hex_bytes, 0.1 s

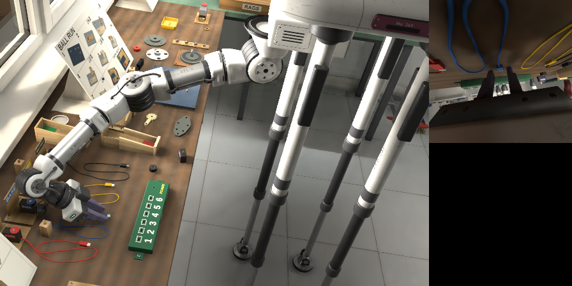R -201 1012 835, 67 70 23, -32 0 95, 27. Base. Camera 1764, 8 65 76, 99 -12 0

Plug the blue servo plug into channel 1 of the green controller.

80D80480F800800800C06800800800
